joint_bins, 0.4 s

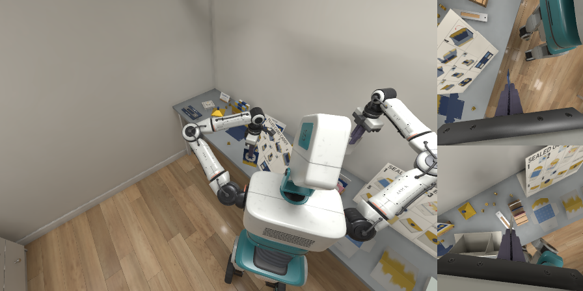R joints 144 35 -129 71 -50 102 97, 482 -293 1233, 0 0 -100, -95 -33 0, 2. L joints 128 48 -95 115 123 -100 -29, 346 190 1148, 0 0 -100, -99 14 0, 2. Torso joints 383. Base. Camera -330 156 1909, 66 21 -72, 28 -96 -3

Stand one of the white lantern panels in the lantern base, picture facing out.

128 128 128 128 128 128 128 1 128 128 128 128 128 128 128 0 128 128 128 180
